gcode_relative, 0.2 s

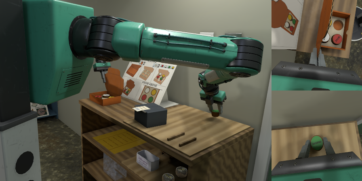R 600 -580 860, 47 -22 -86, -41 -91 1, 41. L 751 134 906, -21 -35 -91, -87 49 1, 2. Base. Camera -553 -598 1216, 90 35 -24, 37 -93 3

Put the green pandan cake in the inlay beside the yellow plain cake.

T1 G91 G1 X-1.5 Y36.5 Z13.5
T2 G91 G1 X0.0 Y0.0 Z0.0 A0.0 B0.0 C0.0 S4.9
